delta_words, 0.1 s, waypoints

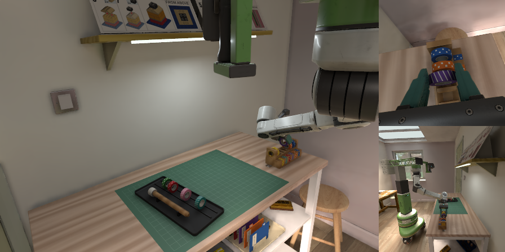R 450 480 1081, 57 71 42, 60 -1 -80, 45. Base. Camera 582, -2 33 94, 100 5 0

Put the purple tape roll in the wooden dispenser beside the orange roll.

R down 26 tipaway 1 tipleft 1 close 5 B500500500
